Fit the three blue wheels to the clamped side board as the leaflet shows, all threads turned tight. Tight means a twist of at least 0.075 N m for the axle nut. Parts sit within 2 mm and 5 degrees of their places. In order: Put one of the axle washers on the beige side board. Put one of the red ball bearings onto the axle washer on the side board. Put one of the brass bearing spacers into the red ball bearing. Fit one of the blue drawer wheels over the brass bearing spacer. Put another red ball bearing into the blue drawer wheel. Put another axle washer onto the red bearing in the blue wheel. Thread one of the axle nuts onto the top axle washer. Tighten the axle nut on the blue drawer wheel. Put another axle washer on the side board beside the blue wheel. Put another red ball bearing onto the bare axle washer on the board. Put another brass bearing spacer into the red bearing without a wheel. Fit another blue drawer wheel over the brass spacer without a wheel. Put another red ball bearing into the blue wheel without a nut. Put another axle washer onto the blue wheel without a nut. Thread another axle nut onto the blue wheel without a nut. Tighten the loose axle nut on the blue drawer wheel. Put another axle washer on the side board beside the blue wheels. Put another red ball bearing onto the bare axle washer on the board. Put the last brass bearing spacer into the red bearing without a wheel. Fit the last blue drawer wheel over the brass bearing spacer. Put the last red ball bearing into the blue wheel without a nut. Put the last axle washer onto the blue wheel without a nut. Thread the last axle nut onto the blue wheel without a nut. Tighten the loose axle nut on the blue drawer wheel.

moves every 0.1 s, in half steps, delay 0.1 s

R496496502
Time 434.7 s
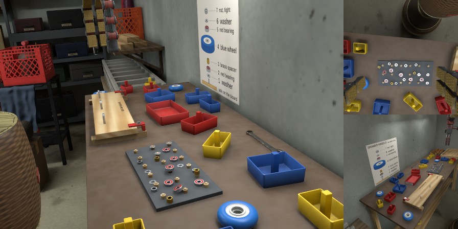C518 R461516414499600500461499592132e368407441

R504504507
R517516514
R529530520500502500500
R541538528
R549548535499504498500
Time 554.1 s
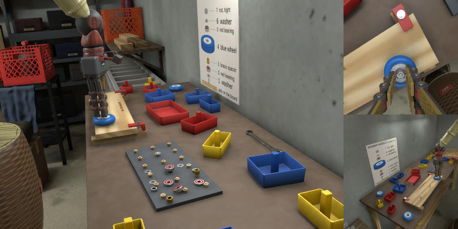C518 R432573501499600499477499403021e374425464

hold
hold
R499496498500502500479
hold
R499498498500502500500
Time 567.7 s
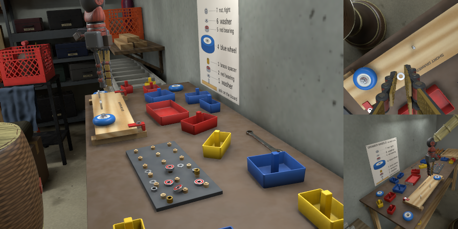C518 R430556532500600499528501596015e371424471

hold
hold
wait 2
R500498496
hold
hold
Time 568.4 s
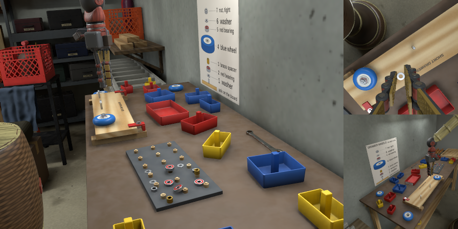C518 R430556532500600499528501596015e371424471

hold
R485504515
R472512532
R463520545500498500500
R463520548
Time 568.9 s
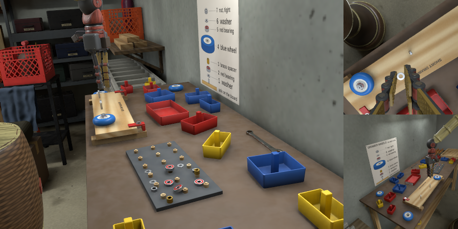C518 R427558536500600499528501596015e372425474

R467516539
R477510524
R488502511
hold
hold
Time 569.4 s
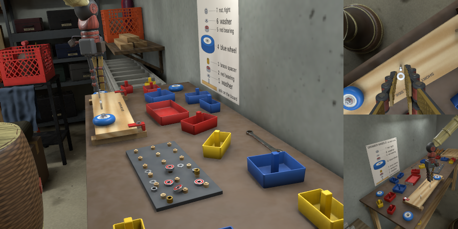C518 R421562544500600499527501596015e372427479

hold
R499506498
R499516498
R498524496
R500526496
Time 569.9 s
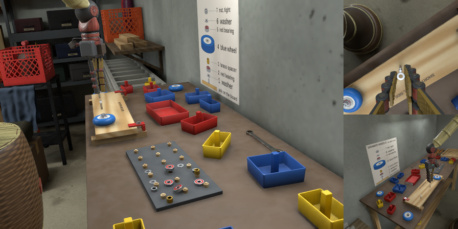C518 R421565545499600499527501596015e373427480

R500526496
R498520496
R499514498
R499510498
hold
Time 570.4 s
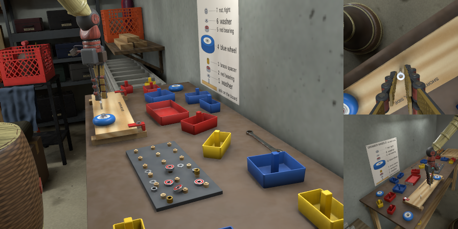C518 R421571544500600499527501596015e375430483

R498502496
R498502496
R498504496
hold
hold
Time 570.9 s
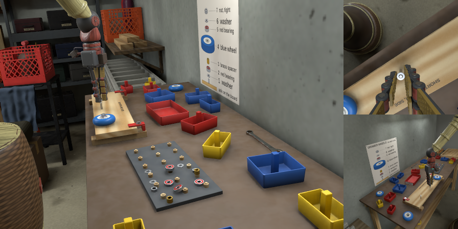C518 R421573544500600499527501596015e375430484

hold
R499506498
R499514498
R499520498
R499520498
R499518498
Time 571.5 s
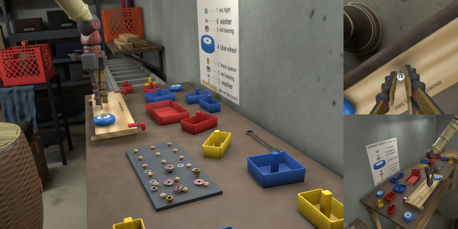C518 R421576544499600499527501596015e377432486

R499514498
R499508498
hold
hold
hold
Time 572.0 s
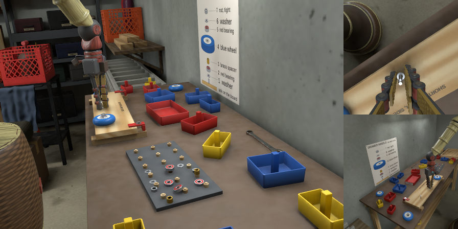C518 R421580544500600499527501596015e378434488

R498496496500500500510
R498496496500500500506
hold
hold
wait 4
R499476498
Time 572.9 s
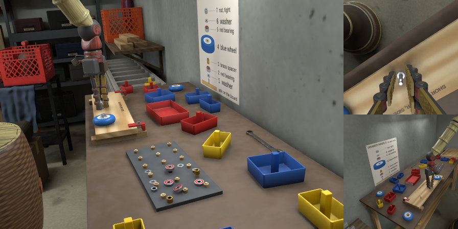C518 R421580544499600499527501596021e378433488

R501452497500500500506
R507430487
R514424472
R529440445500498500500
R543460421500496500500
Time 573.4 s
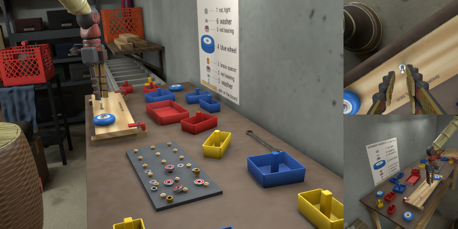C518 R422568542500600499527501596026e374428480

R550478408
R552488408500498500500
R551496406498496501500
R553498405
R553498405497496499500
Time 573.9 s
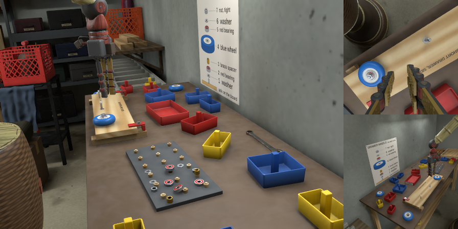C518 R435562520499600500524500597027e374425468

R553498405
R553498405499496498500
R553500405
R553498405
R553498405497496499500
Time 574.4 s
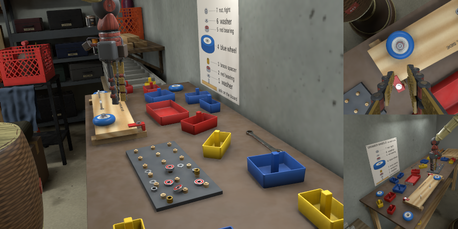C518 R448562495498600501521499598027e377424461

R553498405
R553500405497496499500
R552500403
R553500405498498496500
R551500406499496498500
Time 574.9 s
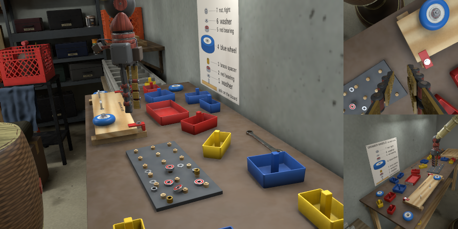C518 R462562470498600501518500598027e384426454

R553498405497496499500
R553500405497496499500
R554500407
R551506406497498499500
R550516408497496499500
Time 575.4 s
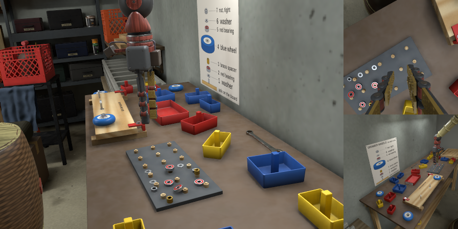C518 R476562446498600501516499599027e394429446

R547534415
R541548425499498498500
R527562449499498498500
R513564474496496497500
R502554492
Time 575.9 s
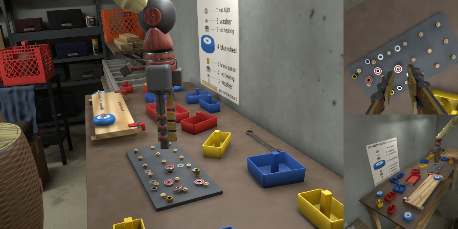C518 R487572425498600502513499599027e407437437

R500536500
R498516501
hold
hold
hold
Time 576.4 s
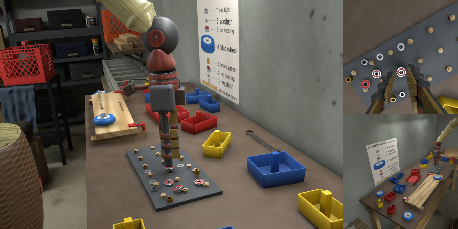C518 R488581424499600500512500599027e412441436

hold
hold
R497498504
R496498505
hold
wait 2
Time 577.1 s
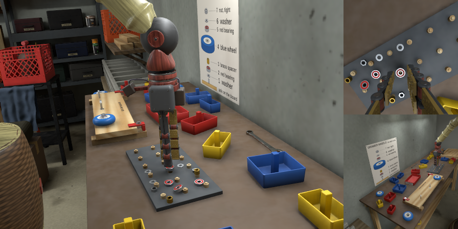C518 R488582424499600500512500599027e411441437

R497506499
R497514499
R497516499
R498510501
R496504502
hold
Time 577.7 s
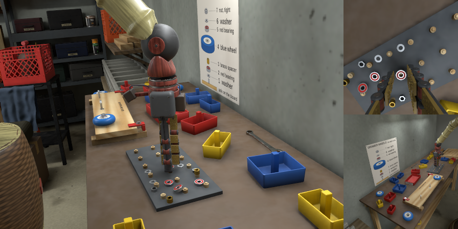C518 R488585424499600500512500599027e413443436

hold
hold
R498496501500500500487
hold
hold
hold
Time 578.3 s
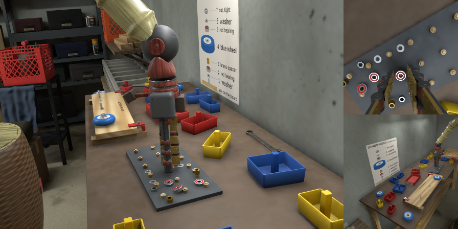C518 R488585424499600500512500599027e413443436

hold
hold
hold
hold
R498496501502500499493
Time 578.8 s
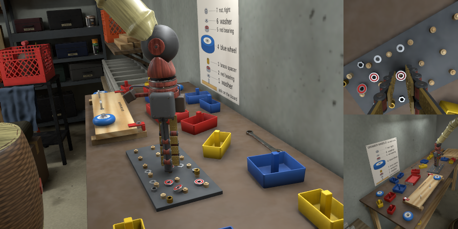C518 R488585424499600500512500599020e413443436

hold
hold
R496474502
R496448502
R494422506
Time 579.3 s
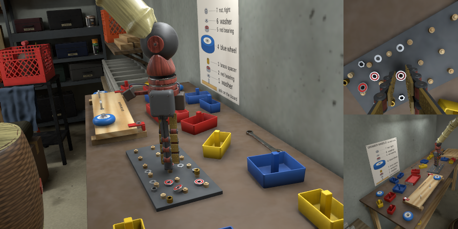C518 R488582424499600501512499599020e412442436

R486412517
R476412539
R465422560
R455444580
R449462590
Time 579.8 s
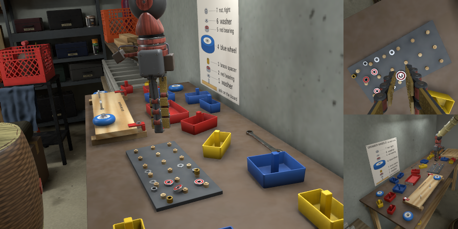C518 R482562434500600500512500599020e399432441

R445482594
R443492595501500502500
R443498595
R444498597
R444498597
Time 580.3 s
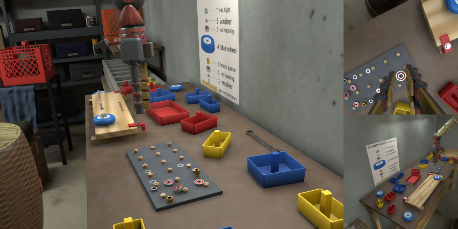C518 R469558459499600499512501599020e386426450

R446498596
R445498594
R445498594503498501500
R443498595
R444500597
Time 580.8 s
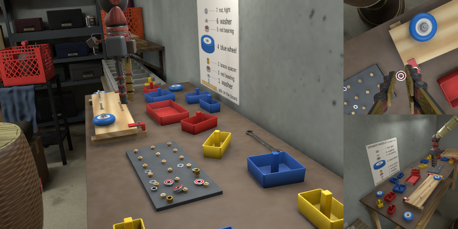C518 R455558485500600499511501599020e378424457

R446500596
R446498593
R446498593
R445498594
R445500594
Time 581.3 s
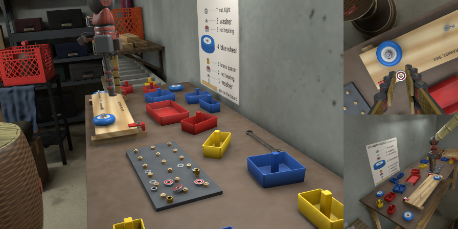C518 R441558511500600499511501599020e373423464

R445500594
R446500593
R448500592
R452504583
R459508571
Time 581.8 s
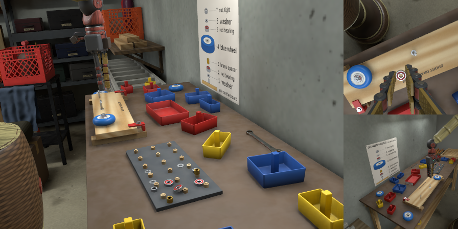C518 R427559536500600499511501599020e372425473

R472514545501498502500
R487516523
R497512506
hold
R498498496
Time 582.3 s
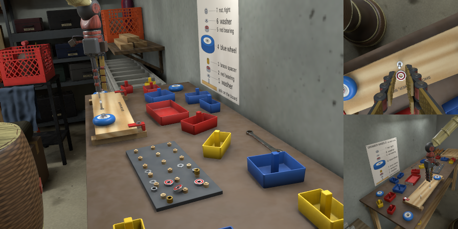C518 R422562545499600499510501599020e373427480

hold
hold
hold
hold
R500496496
hold
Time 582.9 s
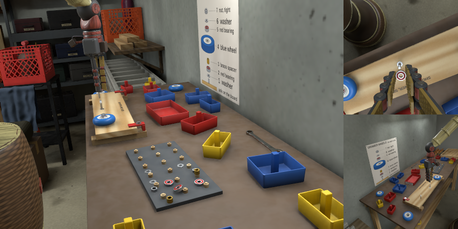C518 R422562545499600499510501599020e373427480

R500496496
hold
hold
R495504496
R493512495
R493520495
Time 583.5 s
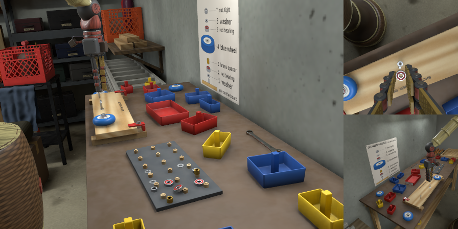C518 R422563544499600499510501599020e373427480

R494522497
R495520496
R498516496502500499500
R499512498
R499508498
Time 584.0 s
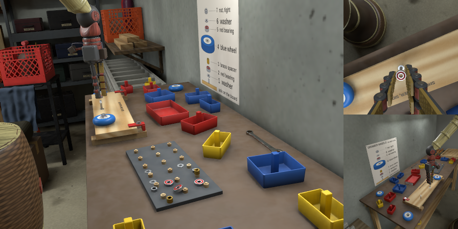C518 R421569544499600499510501599020e374429482

R499504498
hold
R498502496
R498504496
hold
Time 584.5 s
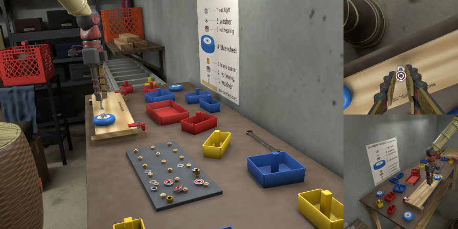C518 R421571544499600499510501599020e375430483

hold
R499496498
hold
hold
hold
R499496498500500500510
R499496498500500500506
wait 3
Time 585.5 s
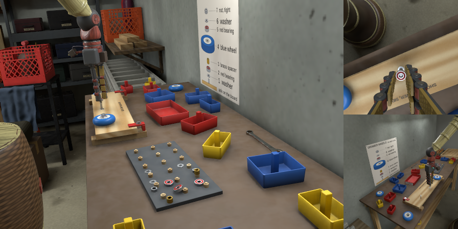C518 R421571544499600499510501599021e375430483

hold
R498494496
R500488496
R500484496
R499488498
